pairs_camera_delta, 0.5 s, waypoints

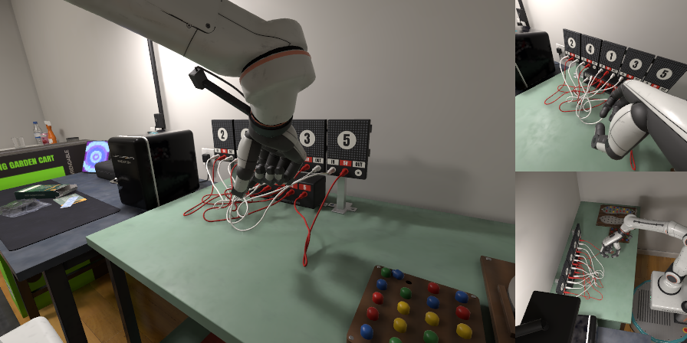R -23 42 529, -32 84 44, 44 -28 85, 4, tips 24 49 154, 26 86 157, 9 62 105, -14 57 94, -30 55 84. Base. Camera 1097, -6 -96 -28

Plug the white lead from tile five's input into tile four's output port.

position x=+1 y=+48 z=+48 rotation rx=-0.8 ry=-13.1 rz=-3.8 grip=-1 thumb thumb_x=+0 thumb_y=+0 thumb_z=+0 index index_x=+0 index_y=+0 index_z=+0 middle middle_x=+0 middle_y=+0 middle_z=+0 ring ring_x=+0 ring_y=+0 ring_z=-1 little little_x=+0 little_y=+0 little_z=+0 | base forward=+0 left=+0 turn_left=+0.0
